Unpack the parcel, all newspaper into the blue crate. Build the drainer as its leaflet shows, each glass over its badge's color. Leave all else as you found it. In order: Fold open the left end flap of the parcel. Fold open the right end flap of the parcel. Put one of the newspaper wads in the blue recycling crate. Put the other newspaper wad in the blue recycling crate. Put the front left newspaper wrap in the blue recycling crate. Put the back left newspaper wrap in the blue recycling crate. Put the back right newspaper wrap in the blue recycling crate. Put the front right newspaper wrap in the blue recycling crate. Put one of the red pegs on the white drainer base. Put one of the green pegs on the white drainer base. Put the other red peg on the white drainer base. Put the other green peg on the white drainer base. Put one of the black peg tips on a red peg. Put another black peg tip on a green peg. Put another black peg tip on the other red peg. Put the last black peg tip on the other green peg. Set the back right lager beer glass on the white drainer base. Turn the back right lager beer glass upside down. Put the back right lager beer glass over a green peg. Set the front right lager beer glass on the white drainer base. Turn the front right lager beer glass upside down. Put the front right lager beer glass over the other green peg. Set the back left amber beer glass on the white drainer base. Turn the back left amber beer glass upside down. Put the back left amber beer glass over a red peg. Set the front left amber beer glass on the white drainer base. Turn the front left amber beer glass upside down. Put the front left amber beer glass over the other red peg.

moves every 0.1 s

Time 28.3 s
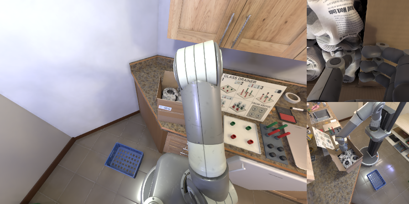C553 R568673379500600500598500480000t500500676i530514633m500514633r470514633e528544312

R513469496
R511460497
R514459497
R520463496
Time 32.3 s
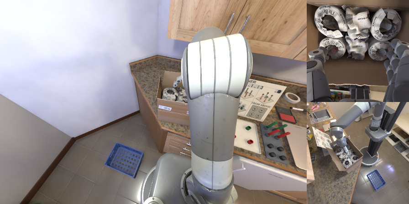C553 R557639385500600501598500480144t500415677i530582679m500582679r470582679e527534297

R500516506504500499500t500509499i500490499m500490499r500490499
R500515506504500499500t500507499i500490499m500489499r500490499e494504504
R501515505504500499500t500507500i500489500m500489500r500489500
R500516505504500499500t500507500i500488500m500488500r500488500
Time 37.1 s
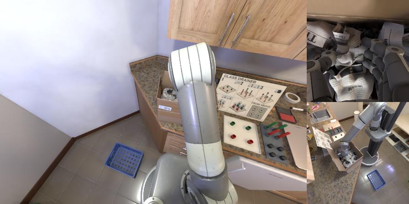C553 R557679395504598521598500480057t500444675i530516679m500525678r470524679e524546313

Rt500501500i500493499m500495500r500493499
Ri500493499m500495500
Ri500493499m500495500r500494500
Rt500501501i500492499m500494500r500494500
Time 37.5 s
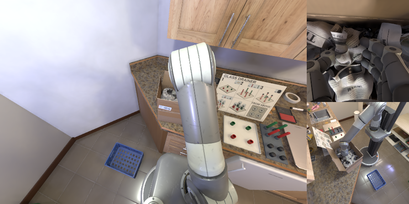C553 R557679395504598521598500480055t500442675i530512679m500521678r470520679e524546313

Ri500492499m500494500r500493500
Ri500497499m500494500r500492499
Rt500501500i500498498m500493499r500492499
R500501500t500501500m500493499r500491498
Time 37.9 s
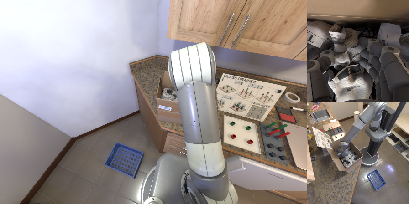C553 R557679395504598521598500480051t500440676i530510679m500515679r470516680e524546313

Rm500493500r500491499
Rm500494499r500491498
Rm500493499r500492499
Rm500492499r500491498
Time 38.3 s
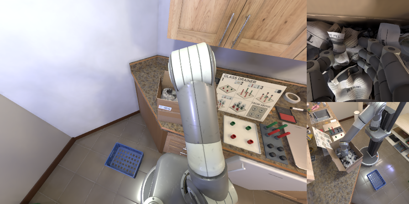C553 R557679395504598521598500480048t500439676i530509678m500511679r470510679e524546313

hold
Rm500497498r500496498
Rt500511500i500496498m500494497r500494497
Rt500519499i500492497m500491495r500491496
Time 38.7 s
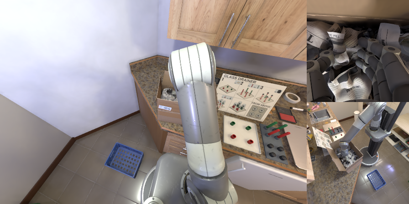C553 R557679395504598521598500480044t500440676i530508678m500507678r470505678e524546313

Rt500525498i500489496m500489495r500489495
Rt500522498i500488496m500489496r500489496
Rt500514499i500489497m500492498r500492497
Rt500505500i500494499m500497500r500497499
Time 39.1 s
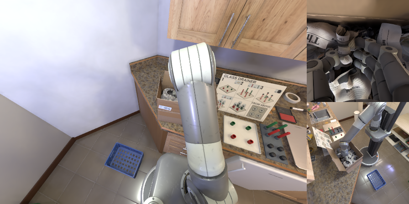C553 R557679395504598521598500480019t500456675i530501676m500499675r470500677e524546313

Rt500504500
Rr500498499
Rt500505499
Rt500505499i500497499m500499500
Rt500506499
Rr500497499
R500494500t500506500i500496499
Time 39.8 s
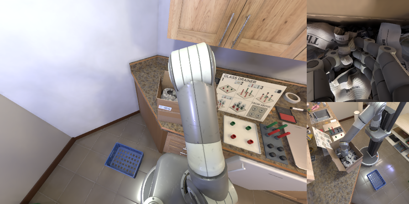C553 R557679395504598521598500480015t500459675i530500677m500498676r470500677e524546313

R500483500i500496498
R500471499501500500500t500506499m500499499r500496498
R499463498503500500500t500506499
R499457496504500499500t500507499i500495498m500498499r500496498
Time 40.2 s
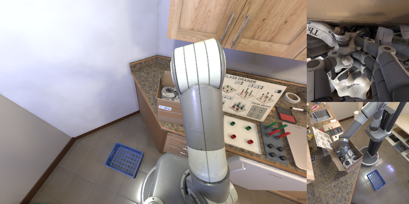C553 R557665394504597524598501480012t500461675i530500677m500497675r470499677e524541306

R499453495505500499500t500509498i500494497m500497499r500495497
R498451495506500500500t500511498i500493497r500494497
R498450494506500500500t500512497i500492496m500496498r500493497
R497449493506500500500t500511497
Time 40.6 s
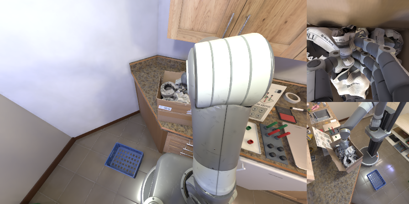C553 R556643392505594533598502480006t500465674i530499677m500495675r470498676e527531289

R495448493507500500500
R494446492507500501500t500510498
R493445491506500501500
R493445491506500501500
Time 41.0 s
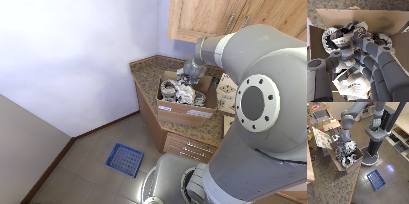C553 R553619388503590543598506481004t500467674i530498676m500495674r470496676e539523269

R493447491506499501500
R493447490506499501500
R493444491506500501500
R494453493505500501500
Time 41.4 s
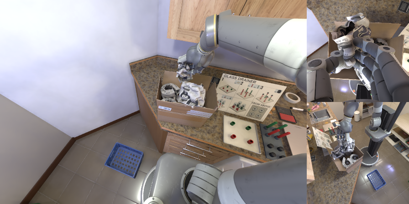C553 R550595385501585552598509482003t500468674i530497676m500495674r470496675e559522253

R496477496
hold
R499501502
hold
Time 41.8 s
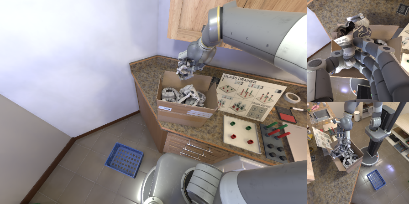C553 R550592384501585553598510483003t500468674i530497676m500495674r470496675e562522250

hold
hold
hold
hold
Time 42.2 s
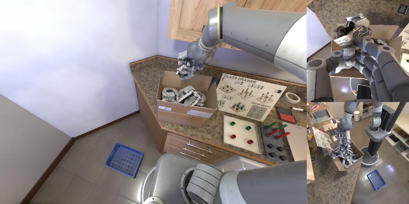C553 R550592384501585553598510483003t500468674i530497676m500495674r470496675e562522250

hold
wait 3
R473500493500498502500
R446500486499496504500
R436499483498495504500
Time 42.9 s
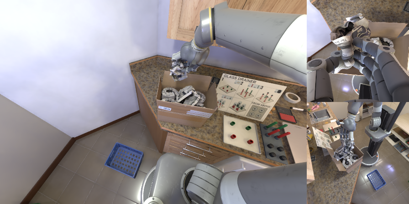C553 R538592381497585552598512485003t500468674i530497676m500495674r470496675e562522249

R437500483497494505500
R439502483497494506500e499500504
R441504483498494506500e498500505
R443508481498494506500e495499505
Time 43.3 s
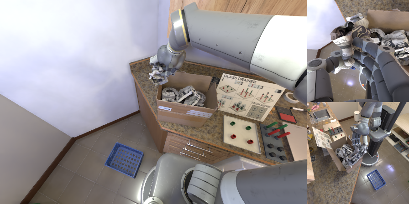C553 R511593373486586548598519493003t500468674i530497676m500495674r470496675e560522250

R445514480497494505500e493499505
R449520480497494504500
R453525480496495502500
R456530478495495500500
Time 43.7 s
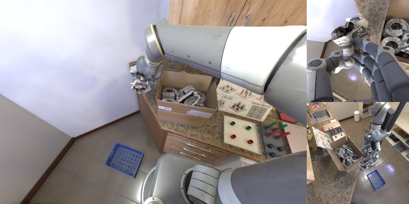C553 R488601364479588543597524500003t500469674i530497676m500495674r470496675e555522253

R458535477495494499500
R462540476494494499500
R465544475494495499500
R467547475495495498500
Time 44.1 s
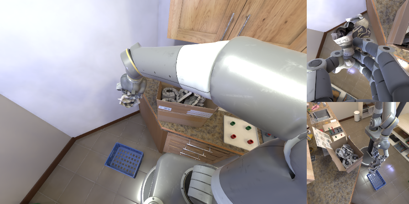C553 R470619353478592533598521505003t500469674i530497676m500495674r470496675e544521258

R468549474495494498500
R469550475494494499500
R471551476494495499500
R473551477494495498500e458510512
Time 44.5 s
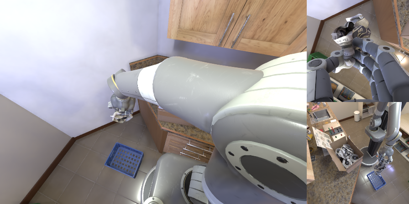C553 R456641342479595523598519511003t500469674i530497676m500495674r470496675e528524264

R475552478495495498500
R477554479496494499500
R481556480497495499500
R484557482498495498500
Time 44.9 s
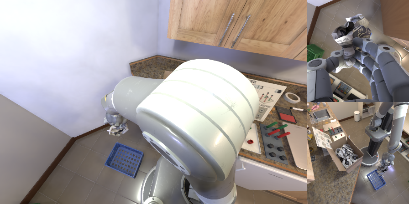C553 R446666332481597516597516518003t500469674i530497676m500495674r470496675e509530270

R487559483498495498500
R489561485498495498500
R492562487499495499500
R493563490499495499500
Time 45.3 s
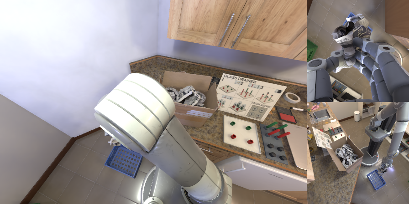C553 R441693325484598511596512525003t500469674i530497676m500495674r470496675e492543279

R494563491499495498500
R494563494499495498500
R494563496499495499500
R494563499499495498500
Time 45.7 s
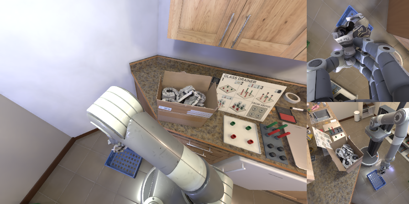C553 R438721322488599508594509532003t500469674i530497676m500495674r470496675e477562290

R494564501499495498500
R494564502499495498500
R496564503499495498500
R496564504499495498500
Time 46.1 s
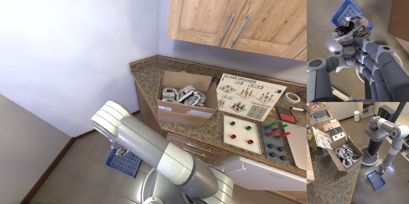C553 R436750322492600505592506539003t500469674i530497676m500495674r470496675e466588297

R495564505499495499500
R495564505500496499500t500507498
R496560504500496498500
R497537502500497499500
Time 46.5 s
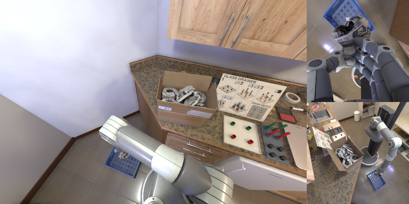C553 R434778323496600503589503545002t500469673i530497676m500495674r470495675e462616299

hold
R500499502
hold
hold
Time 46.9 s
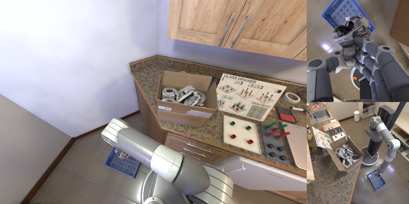C553 R433781324495600503589503545002t500469673i530497676m500495674r470495675e462619299

hold
R500499500
R499499501
R499499501
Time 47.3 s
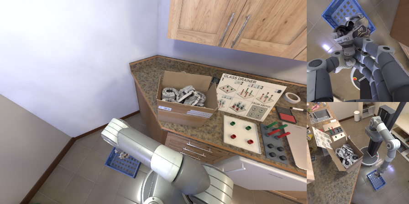C553 R433781324495600503589503545002t500469673i530497676m500495674r470495675e462619299

hold
hold
hold
hold
R500503500
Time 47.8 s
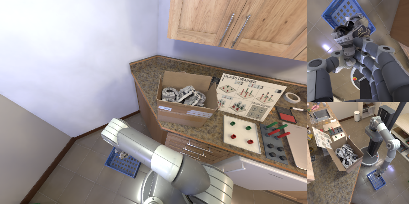C553 R433781324495600503589503545002t500469673i530497676m500495674r470495675e462619299

R500507500e502506504
R501510500e502510504
R501514500e501513501
R500517500e500517500
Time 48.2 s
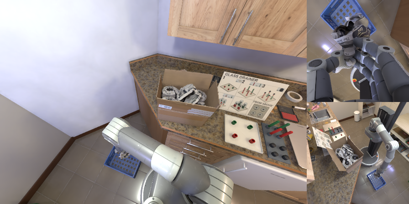C553 R433781324495600503589503546002t500469673i530497676m500495674r470495675e462618300

R500522499e500522500
R500524500e500524500
R500525500e500525500
R500524500e500524500
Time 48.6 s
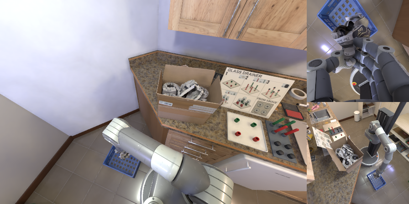C553 R433782324495600503589503545002t500469673i530497676m500495674r470495675e462619300

R500523500e500523500
R501523500e500523500
R501522499e500522500
R500518500e500518500
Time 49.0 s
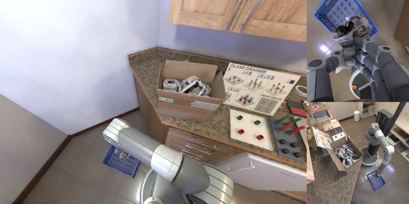C553 R433783324495600503589503546002t500469673i530497676m500495674r470495675e462620300

R500518500e500518500
R500520500e499520500
R500522500e500522500
R500522500e500522500
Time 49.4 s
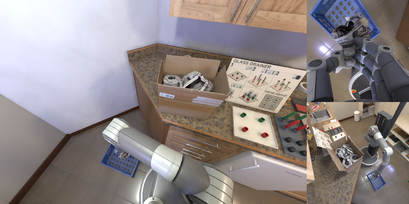C553 R433782324495600503589503545002t500469673i530497676m500495674r470495675e462619300

R501522500e500522500
R500522500e500522500
R500522500e500522500
R500522500e500522500
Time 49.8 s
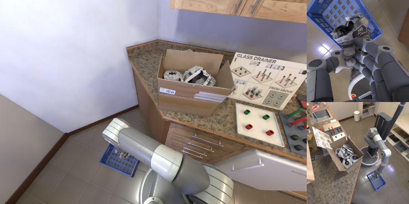C553 R433782324495600503589503545002t500469673i530497676m500495674r470495675e462619300

R500522500e500522500
R500521500e500521500
R500522500e500522500
R500521500e500521500
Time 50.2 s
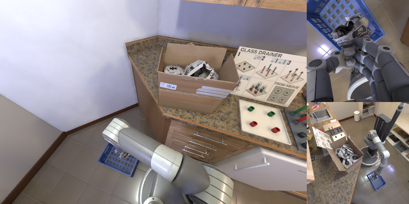C553 R433782324495600503589503545002t500469673i530497676m500495674r470495675e462619300

R501521500e500521500
R500521500e500521500
R500522500e500522500
R500522500e500522500
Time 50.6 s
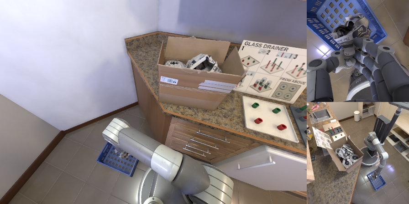C553 R433782324495600503589503545002t500469673i530497676m500495674r470495675e462619300

R500522500e500522500
R500520500e500520500
R500517500e500517500
R500514500e500514500
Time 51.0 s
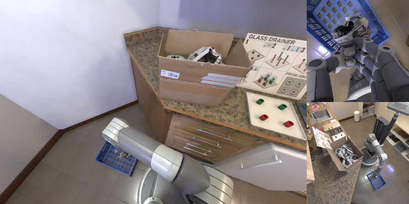C553 R433781324495600503589503545002t500469673i530497676m500495674r470495675e462618300

R500510500e500510500
R500506500
hold
hold
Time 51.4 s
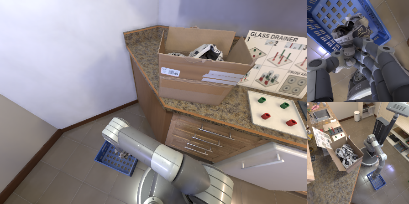C553 R433781324495600503589503545002t500469673i530497676m500495674r470495675e462619300

hold
hold
R501517499
R501533499
R501540499
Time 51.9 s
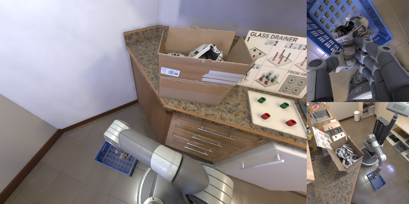C553 R434788324496600503589503545002t500469673i530497676m500495674r470495675e462626300

R500538500
R501537499
R501535499
R501522500
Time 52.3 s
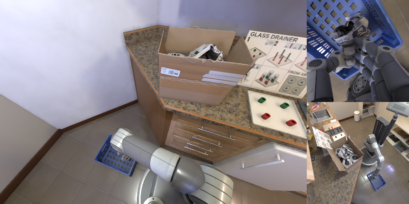C553 R434805324496600503589502546002t500469673i530497676m500495674r470495675e465644298

hold
hold
hold
hold
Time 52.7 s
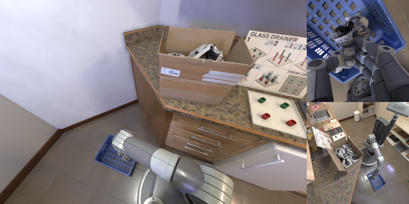C553 R434806324495600503589503545002t500469673i530497676m500495674r470495675e465646298

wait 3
Rt500505499i500498499m500501500r500500499
Rt500490503i500520505m500521506r500520505
Rt500471504i500551507m500552509r500551508
Rt500455502i500569503m500570504r500569504
Rt500462500m500555500r500555500
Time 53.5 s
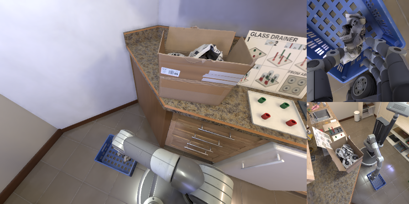C553 R434806324495600503589503545067t500447678i530539683m500538683r470537683e465646298

hold
Rt500488499i500518496m500518496r500519496
Rr500511497
hold
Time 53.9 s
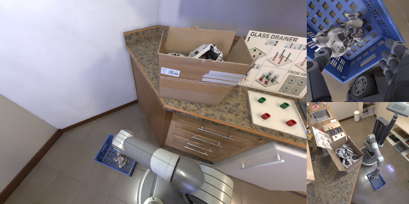C553 R434806324495600503589503545126t500423676i530573679m500572679r470573679e465646298

hold
Ri500501500
Rm500501500
hold
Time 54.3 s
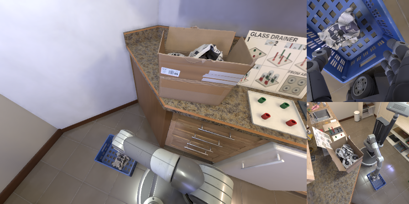C553 R434806324495600503589503545129t500422676i530576678m500575678r470576678e465646298

hold
hold
hold
hold
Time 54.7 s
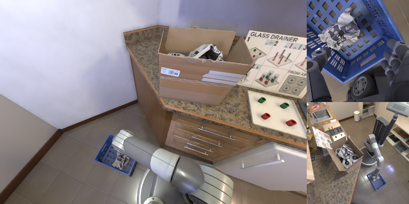C553 R434806324495600503589503545130t500422676i530576678m500575678r470576678e465646298

hold
hold
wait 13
R502475499500501501500t500505500i500495500m500495500r500495500
R504450497501502502500
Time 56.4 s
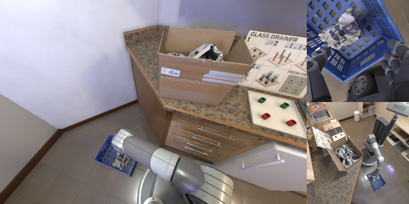C553 R435802323495600503589503545129t500422676i530575678m500575678r470575678e465641299

R504437497501503503500
R506438496501503502500t500503500i500499500m500499500
R505436498501503502500t500498500i500499500
R505436496501504502500t500499500m500499500r500498500
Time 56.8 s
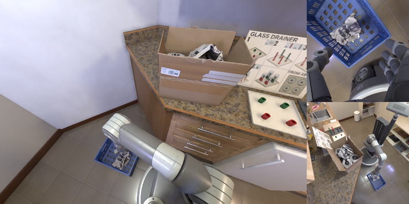C553 R436774322490599506591507541121t500426676i530571678m500571678r470571678e464610303

R506436497501504502500t500505501i500495501m500496501r500496501
R506436498501503502500t500501500i500499500m500499500r500499500
R505436500500503502500t500501499r500501500
R505435501500503502500
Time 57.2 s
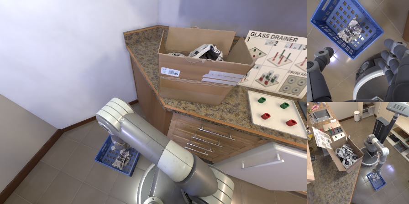C553 R438746321486599509593510536118t500428677i530569678m500569678r470569678e470583300

R505436501500504501500m500501500
R504436501500504500500i500501500
R503436502499503499500e524450471
R503435504499503499500
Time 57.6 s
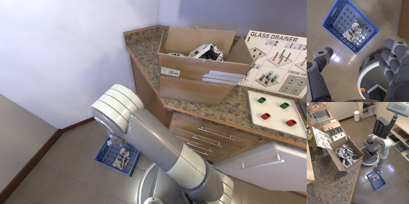C553 R440717322485598510594512531120t500427676i530570678m500570678r470570678e481558291

R504436506499503499500
R503436505499503500500
R503436505500504500500
R503435505500504499500
